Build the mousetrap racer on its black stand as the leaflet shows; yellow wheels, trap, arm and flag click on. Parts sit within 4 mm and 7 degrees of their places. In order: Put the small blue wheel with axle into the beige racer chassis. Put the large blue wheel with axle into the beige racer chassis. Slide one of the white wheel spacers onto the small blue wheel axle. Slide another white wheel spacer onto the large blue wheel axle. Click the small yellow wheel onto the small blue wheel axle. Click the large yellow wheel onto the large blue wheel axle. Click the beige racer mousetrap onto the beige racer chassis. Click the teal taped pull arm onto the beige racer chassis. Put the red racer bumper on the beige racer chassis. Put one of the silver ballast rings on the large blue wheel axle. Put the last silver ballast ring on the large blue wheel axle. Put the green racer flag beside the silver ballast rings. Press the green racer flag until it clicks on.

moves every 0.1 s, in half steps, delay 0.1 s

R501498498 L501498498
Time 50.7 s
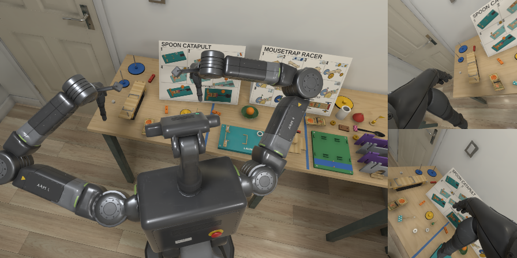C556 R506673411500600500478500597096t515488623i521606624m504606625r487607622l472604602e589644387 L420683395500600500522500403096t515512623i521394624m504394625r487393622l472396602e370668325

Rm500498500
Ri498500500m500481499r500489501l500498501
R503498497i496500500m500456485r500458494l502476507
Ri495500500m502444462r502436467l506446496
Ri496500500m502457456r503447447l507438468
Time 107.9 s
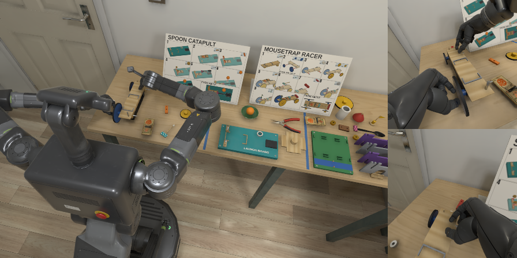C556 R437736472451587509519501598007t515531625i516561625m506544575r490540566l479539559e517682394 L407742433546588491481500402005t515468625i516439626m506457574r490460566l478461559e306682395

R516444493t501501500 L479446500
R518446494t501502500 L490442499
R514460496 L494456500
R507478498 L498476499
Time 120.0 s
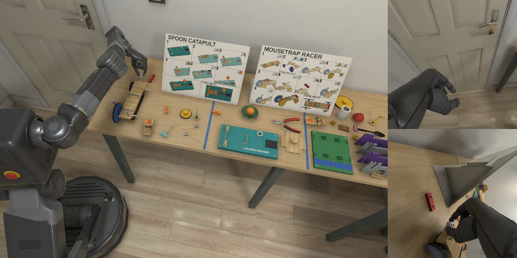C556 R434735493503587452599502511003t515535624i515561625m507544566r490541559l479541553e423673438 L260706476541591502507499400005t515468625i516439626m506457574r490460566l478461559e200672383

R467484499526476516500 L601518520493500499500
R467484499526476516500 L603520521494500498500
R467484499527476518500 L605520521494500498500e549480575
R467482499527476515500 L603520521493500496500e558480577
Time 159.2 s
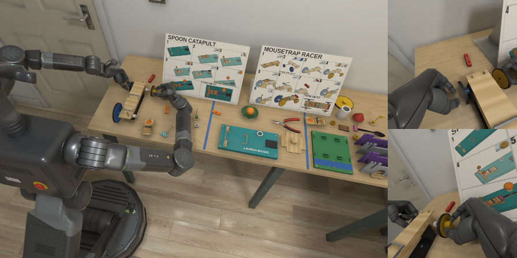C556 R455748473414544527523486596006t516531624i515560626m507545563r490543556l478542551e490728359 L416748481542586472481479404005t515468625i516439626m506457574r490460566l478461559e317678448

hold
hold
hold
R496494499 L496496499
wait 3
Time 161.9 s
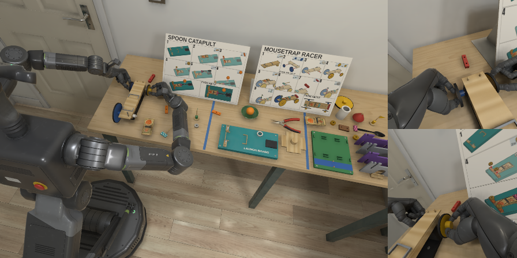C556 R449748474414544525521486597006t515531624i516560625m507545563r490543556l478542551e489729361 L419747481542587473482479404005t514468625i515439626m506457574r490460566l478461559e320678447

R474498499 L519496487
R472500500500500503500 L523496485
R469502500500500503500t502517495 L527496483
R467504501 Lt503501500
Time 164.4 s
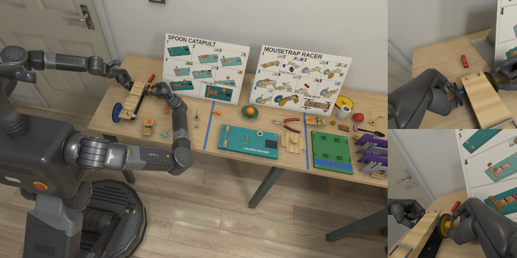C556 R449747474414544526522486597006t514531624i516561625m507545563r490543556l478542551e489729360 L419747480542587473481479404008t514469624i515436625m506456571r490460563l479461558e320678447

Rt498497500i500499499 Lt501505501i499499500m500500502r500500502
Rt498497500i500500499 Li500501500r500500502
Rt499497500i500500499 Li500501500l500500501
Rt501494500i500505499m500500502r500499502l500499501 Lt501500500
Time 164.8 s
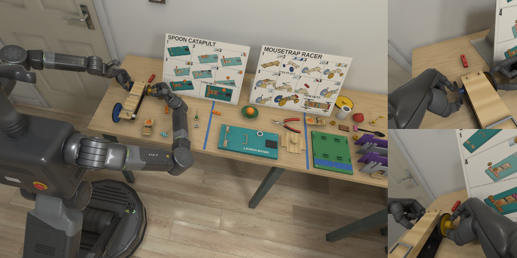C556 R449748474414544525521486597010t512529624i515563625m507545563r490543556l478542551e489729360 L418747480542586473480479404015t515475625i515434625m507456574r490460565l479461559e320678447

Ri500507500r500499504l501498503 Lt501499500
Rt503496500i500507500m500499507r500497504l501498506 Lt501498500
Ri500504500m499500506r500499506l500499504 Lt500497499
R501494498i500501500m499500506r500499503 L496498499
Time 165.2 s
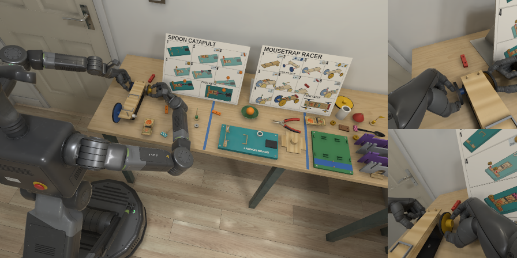C556 R449748473414544525521486597019t513523624i515570625m507544566r490541559l478540554e489729360 L419747479542586473480479404015t515475625i515434625m507456574r490460566l479461560e320678447

R511486496i500499500m499500505r500500502l500500502 L489498501
R524472494m500499504r500500502 L480498502t500499500
R539450491m500500502 L476498503
R545436490m500500501r500500502l501500502e525462492 L479498503
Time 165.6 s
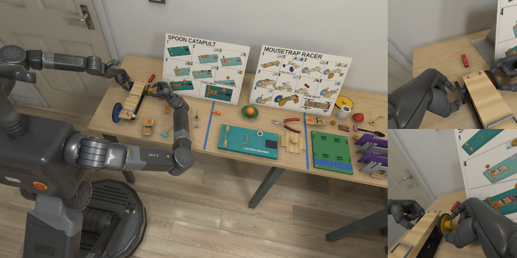C556 R451746473414544525521486597019t515523624i515571625m506544573r490540563l478540557e490728359 L417747480542586473480479404012t515472624i515434625m507456574r490460566l479461560e318678447

R539440491r500500502 L486498501
R528454492r500500502
R512474495l500499501
hold
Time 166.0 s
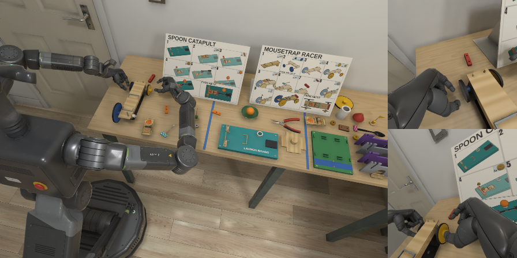C556 R459735471414544525521486597019t515523624i515571625m506543574r490540565l479540559e494721358 L414747480542586473480479404012t516472624i515434625m507456574r490460566l479461560e316678448

R497498497
hold
Rt500498500i499501500
R506492500499498492500 L486492498
R514482502497498482500i500501500 L467482499503500500500
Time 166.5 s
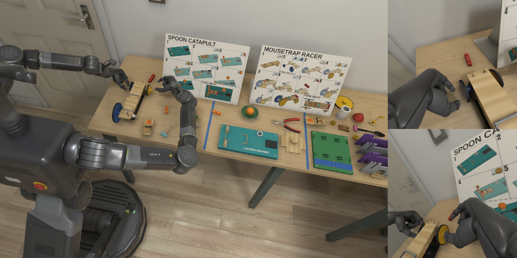C556 R460734471414544525521486597020t515522624i515571625m506543574r490540566l478539560e494721358 L414747480542586473480479404012t516472624i515434625m507456574r490460566l479461560e316678448

R524472502498496472500 L439470501504500501500
R529468503498496465500 L415460502507500501500e426462492
R531468503497494461500 L400454504507500501500
R531466503495494459500 L394450505507500501500
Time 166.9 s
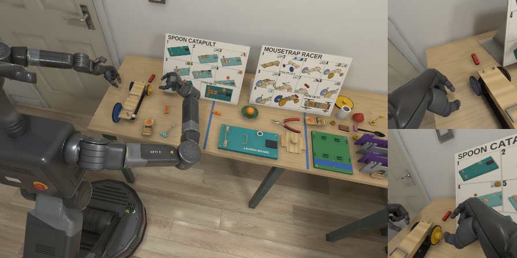C556 R465730472424561522515484597022t515521624i515572625m506544574r490540566l478539560e497715360 L402741481542588476481483403012t516472624i515434625m507456574r490460566l479461560e306673447

R533468504495496459500 L392452504506500502500
R533468504495496459500 L392450504507500501500e402474467
R531468503497496461500 L391448502e401472459
R531468503497496461500 L391450502506500500500
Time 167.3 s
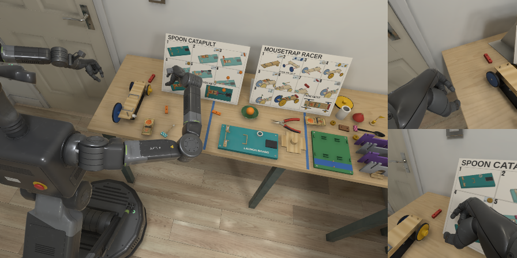C556 R473725473442580517507484598022t515521624i515572625m506544574r490540566l478539560e498707363 L381732482541589481481487403012t516472624i515434625m507456574r490460566l479461560e286667442

R531466503495496459500 L392450504507500501500
R530470502494496461500 L394454502506502502500
R530470505494496461500 L394450505506502502500
R531470503495498459500 L392450504507500501500e422498437
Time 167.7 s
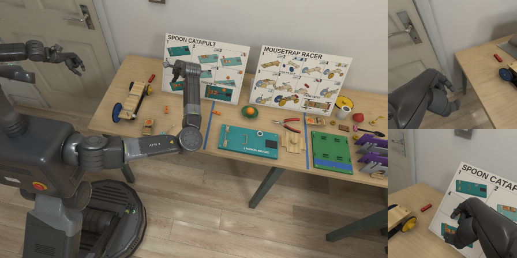C556 R481720474465593514501486599022t515521624i515572625m506544574r490540566l478539560e499702368 L359722482541590484481491402012t516472624i515434625m507456574r490460566l479461560e267665431

R530470505495498459500 L392450504507500501500
R530470502495498459500 L392450504507500501500
R529470503494498461500 L395450503507502501500
R531472503494500461500 L398454503507500501500
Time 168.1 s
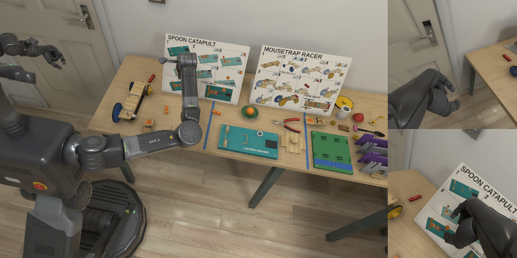C556 R488715474492599510496490599022t515521624i515572625m506544574r490540566l478539560e498698373 L338713484540591489481497402012t516472624i515434625m507456574r490460566l479461560e252666418

R531472503494500461500e496474517 L412460502504500501500
R531472503495500459500 L433468501504500501500
R531472503495500459500 L460480501
R531476503495502459500
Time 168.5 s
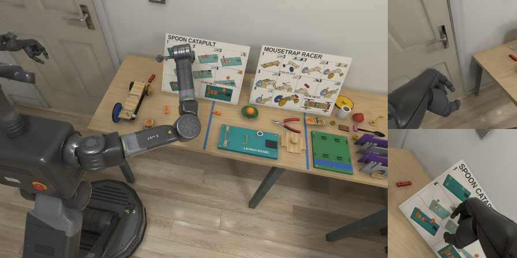C556 R496709475519598506493495600022t515521624i515572625m506544574r490540566l478539560e497693376 L322706484540591492481500402012t516472624i515434625m507456574r490460566l479461560e243670408

R529476503494502464500
R526480503496500468500 L501498498
R517484501497500479500
hold
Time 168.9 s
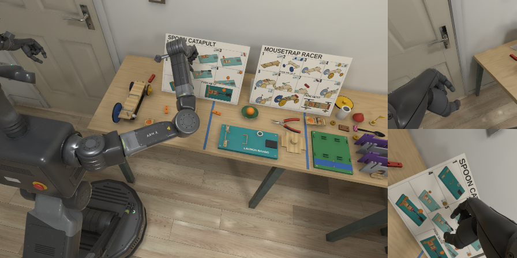C556 R502705476542591503493500600022t515521624i515572625m506544574r490540566l478539560e496690380 L321705484540591492481500402012t516472624i515434625m507456574r490460566l479461560e243671407

R500494497500500497500
R500498497
hold
hold
hold
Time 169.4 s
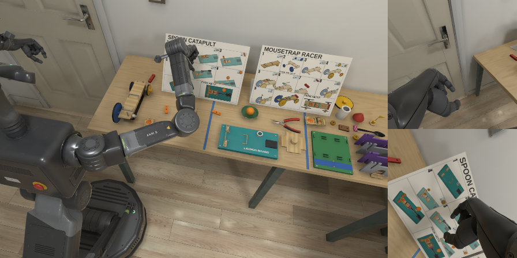C556 R503705476544590503493500600022t515521624i515572625m506544574r490540566l478539560e496690380 L321705484540591492481500402012t516472624i515434625m507456574r490460566l479461560e243671407

R501498496
R503500497 L503498497
hold
hold
hold
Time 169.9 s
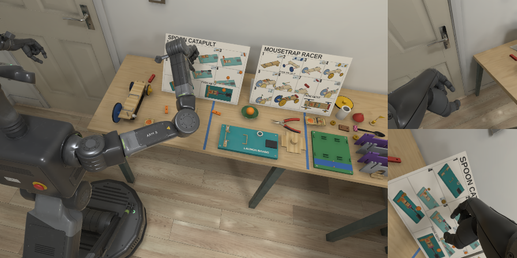C556 R503705476544590503493500600022t515521624i515572625m506544574r490540566l478539560e496690380 L322705484540591492481500402012t516472624i515434625m507456574r490460566l479461560e243671407

hold
B500497500
B500492500
B500485500
B500479500
B500473500
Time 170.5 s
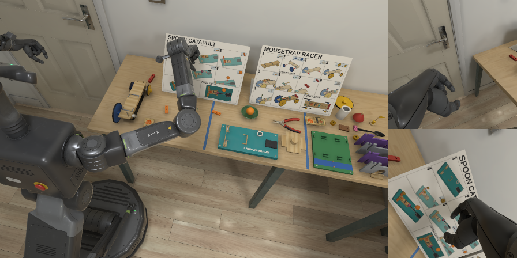C556 R505705476544590503493500600022t515521624i515572625m506544574r490540566l478539560e499690379 L324706484540591492481500402012t516472624i515434625m507456574r490460566l479461560e246671407

L503496497 B500468500
B500463500
B500458500
B500453500
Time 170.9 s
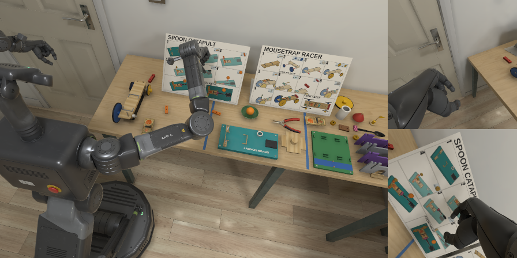C556 R518705473544590503494500600022t515521624i515572625m506544574r490540566l478539560e511690377 L336705481540591492481500402012t516472624i515434625m507456574r490460566l479461560e258671404

B499449500
B499443500
B500440500
B500436500
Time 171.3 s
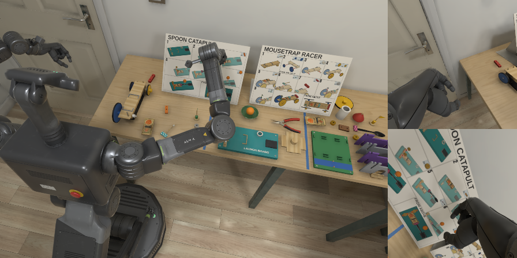C556 R538705469544590503493500600022t515521624i515572625m506544574r490540566l478539560e531690373 L356705477540591492481500402012t516472624i515434625m507456574r490460566l479461560e278671400

B500433500
B500430500
B500428500
B499426500
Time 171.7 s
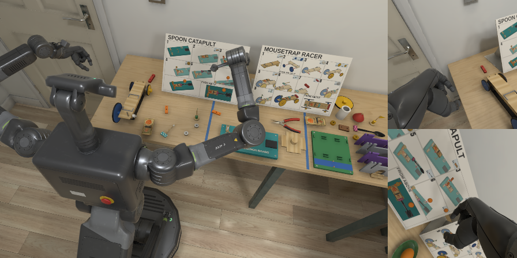C556 R564705464544590503493500600022t515521624i515572625m506544574r490540566l478539560e557690368 L383705472540591492481500402012t516472624i515434625m507456574r490460566l479461560e304671395

B499424500
B500425500
B500424500
B500423500
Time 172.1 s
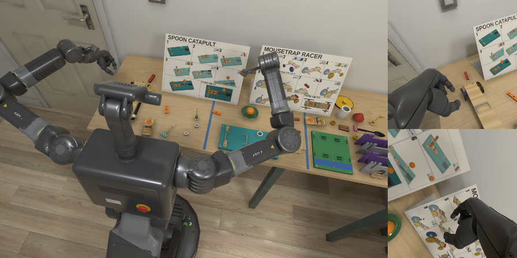C556 R595705458544590503493500600022t515521624i515572625m506544574r490540566l478539560e588690361 L414705466540591492481500402012t516472624i515434625m507456574r490460566l479461560e334671389

R498498499 B500423500
B500425500
B499426500
B499428500
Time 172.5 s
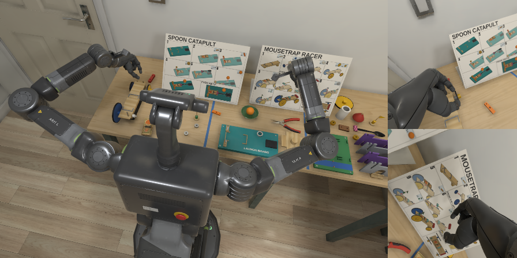C556 R626705452544590503493500600022t515521624i515572625m506544574r490540566l478539560e618690356 L444705460540591492481500402012t516472624i515434625m507456574r490460566l479461560e365671383

B500430500
B500432500
B500436500
B500438500
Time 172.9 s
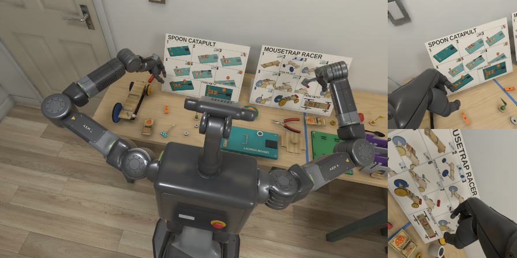C556 R654705446544590503493500600022t515521624i515572625m506544574r490540566l478539560e647690350 L473705454540591492481500402012t516472624i515434625m507456574r490460566l479461560e394671377

B500442500
B500447500
B500452500
B500456500
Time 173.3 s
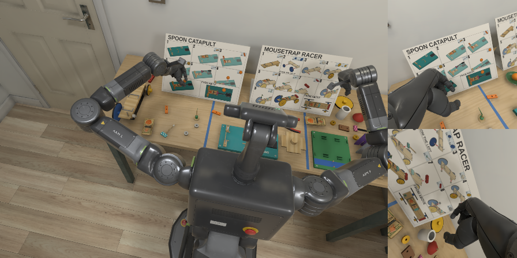C556 R678705441544590503493500600022t515521624i515572625m506544574r490540566l478539560e670690345 L497705449539592492481500402012t516472624i515434625m507456574r490460566l479461560e417671372

B499461500
B499466500
B500472500
B500477500
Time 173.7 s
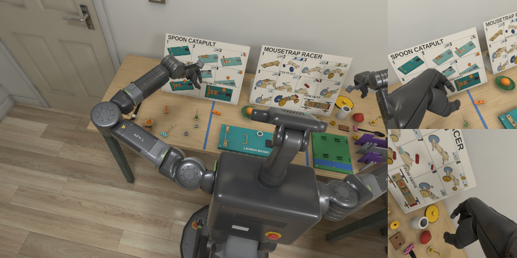C556 R694705438544590503493500600022t515521624i515572625m506544574r490540566l478539560e686690342 L513705446540592492481500402012t516472624i515434625m507456574r490460566l479461560e433671369

B500483500
B500490500
hold
hold
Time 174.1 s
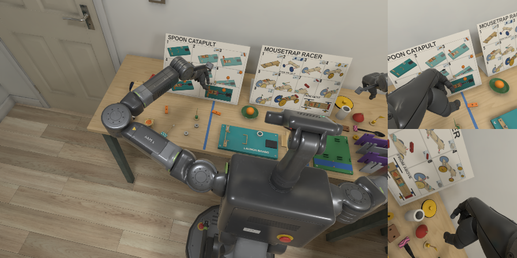C556 R701705437544590503493500600022t515521624i515572625m506544574r490540566l478539560e694690341 L520705445540592492481500402012t516472624i515434625m507456574r490460566l479461560e441671368

hold
hold
hold
hold
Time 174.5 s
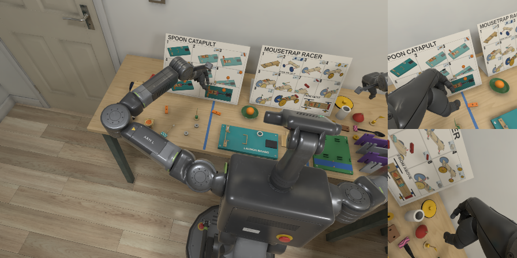C556 R700705437544590503493500600022t515521624i515572625m506544574r490540566l478539560e694690341 L519705445540591492481500402012t516472624i515434625m507456574r490460566l479461560e441671368

R504514511
R507530526
R513554547
R517568561
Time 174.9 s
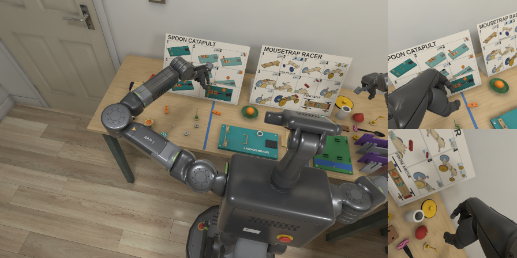C556 R702708439544590503494500600022t515521624i515572625m506544574r490540566l478539560e693691342 L520705445540591492481500402012t516472624i515434625m507456574r490460566l479461560e441671368

R519580568
R520580569501502498500
R519580568
R518572562
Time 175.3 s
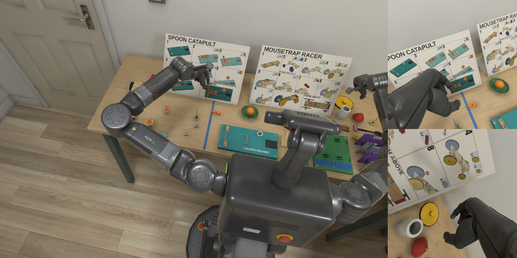C556 R705723452544590502494501600022t515521624i515572625m506544574r490540566l478539560e687695352 L520705445540591492481500402012t516472624i515434625m507456574r490460566l479461560e441671368

R513558550
R512540536
R506520518503500500500
hold
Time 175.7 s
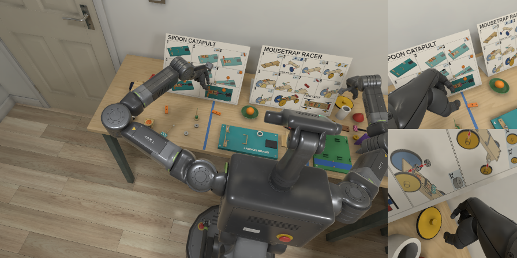C556 R708736463544590502494501600022t515521624i515572625m506544574r490540566l478539560e678698362 L519705445540591492481500402012t516472624i515434625m507456574r490460566l479461560e441671368

hold
hold
hold
R500518500
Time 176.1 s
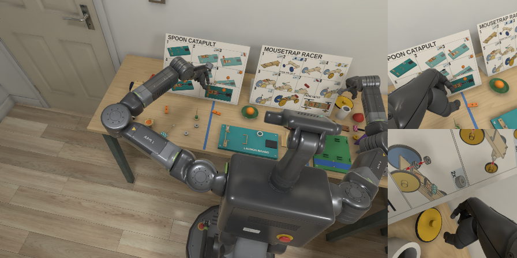C556 R708736464544590503495500600022t515521624i515572625m506544574r490540566l478539560e677698362 L519705445540591492481500402012t516472624i515434625m507456574r490460566l479461560e441671368

R502540501
R500562500
R500562500
R500554500
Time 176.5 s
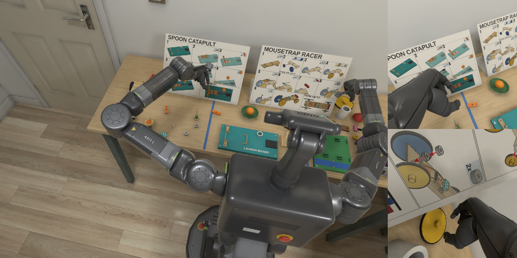C556 R708743464544590503495500600022t515521624i515572625m506544574r490540566l478539560e676701363 L519705445540591492481500402012t516472624i515434625m507456574r490460566l479461560e441671368

R501536498
R500518497
hold
hold
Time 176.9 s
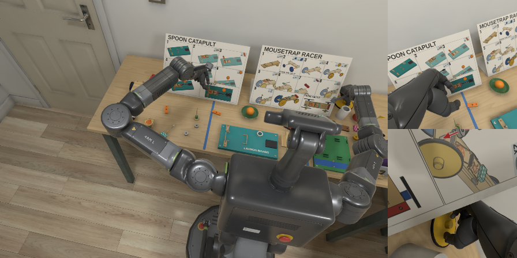C556 R709752465544590503495500600022t515521624i515572625m506544574r490540566l478539560e674705363 L519705445540591492481500402012t516472624i515434625m507456574r490460566l479461560e441671368

hold
Rt501505500i500496500
hold
hold
Rt500504500i500496500
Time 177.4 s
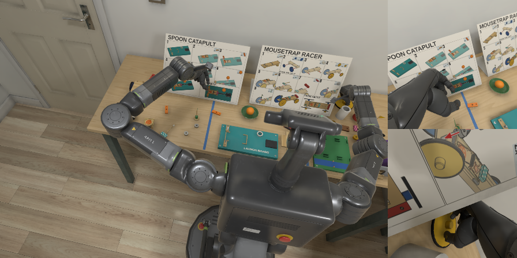C556 R708752465544590503495500600018t515524624i515570625m506544574r490540566l478539560e674705363 L519705445540591492481500402012t516472624i515434625m507456574r490460566l479461560e441671368

Ri500496500
Rt500503500i500496500
Rt500504500i500495500
Ri500495500
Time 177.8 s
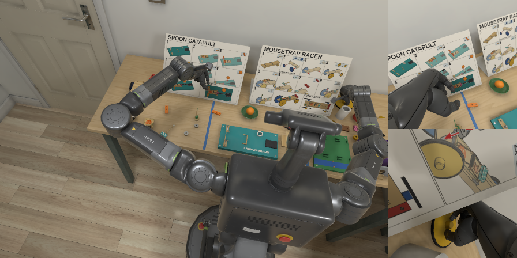C556 R708752465544590503495500600012t515528624i515566625m506544574r490540566l478539560e674705363 L519705445540591492481500402012t516472624i515434625m507456574r490460566l479461560e441671368

Rt500504500i500495500
Rt500499500i500494500
Ri501494500
Rt500506499i501493498l500500499
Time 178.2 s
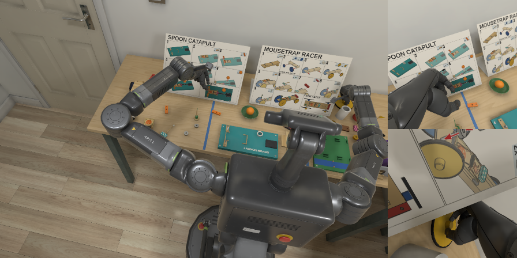C556 R708752465544590503494500600008t515530624i515562626m506544574r490540566l478539560e674705363 L519705445540591492481500402012t516472624i515434625m507456574r490460566l479461560e441671368

Rt501514496i502489496m500500497r500500497l501500497
Rt502521494i503485494
R500490497t502519494i502486494m500500497r500500497
R500472497t501514496i501489496m500500497r500500497l501501497
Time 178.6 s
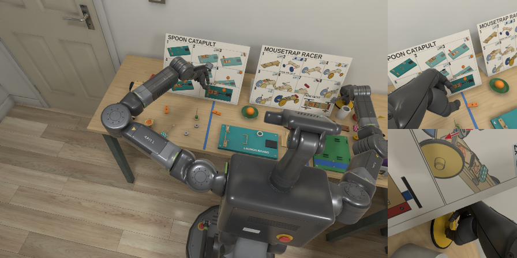C556 R708752464544590503495500600007t515530624i516560625m506544572r490540564l479539558e674705363 L519705445540591492481500402012t516472624i515434625m507456574r490460566l479461560e441671368

R500446500t501511497i501490497m500500497r500500497e507472501
R500424500t501508498i501493498m500500497
R500420497i501492498m500500497r500500497l500500498
R498436496m500500497l500500498
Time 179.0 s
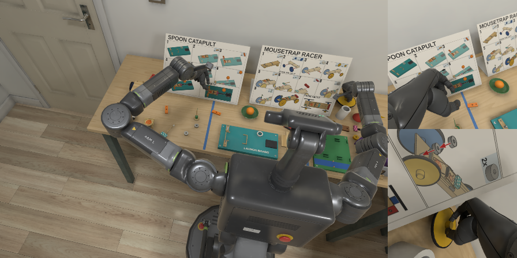C556 R709744465544590503495500600006t515531624i515561626m506544569r490540561l479540555e676701363 L520705445540591492481500402012t516472624i515434625m507456574r490460566l479461560e441671368

R500458497m500500497r500501497
hold
Rm500501497l500501499
hold
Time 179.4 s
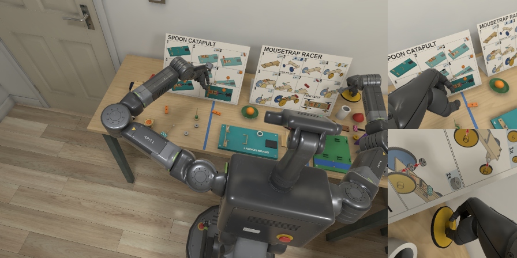C556 R708735464544590503495500600007t515531624i515561626m506544566r491541558l479540553e677697363 L519705445540591492481500402012t516472624i515434625m507456574r490460566l479461560e441671368

Rr499501499
R500494497 L500498494t500498500i500503500
R498478493499502504500 L499500483
R498454487499504510500 L499504467500500497500t500493498i501507498m500500499r500500498l500500498
R494424479499506517500 L498510446500500494500t500499500i500501500m500500501r499500500l500501500
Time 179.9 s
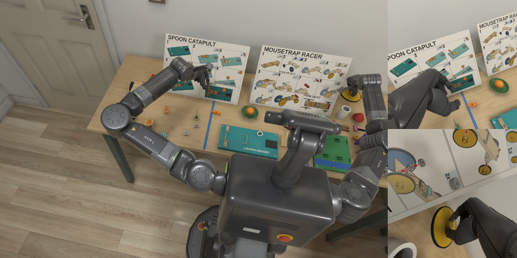C556 R708734464543590502495500600007t515531624i515561626m506545563r490542557l479541552e677697363 L519706444540591492481500402009t516471624i515436626m507456574r490460566l479461560e440671367

R495406472498506521500 L495514431498500493500t500497499i500504499m499500500r500500499l500500499
R492392469496508523500t501509498i502491497r500501499l500501499 L495514422498500493500t499502501i499498501m500500501r500500501l500500501
R492390469496508523500t501508498 L495514428498500493500t500499500i500501500
R489388470497508526500r500501500 L498512441t500495499i501504499m500500498r500500499l501500499
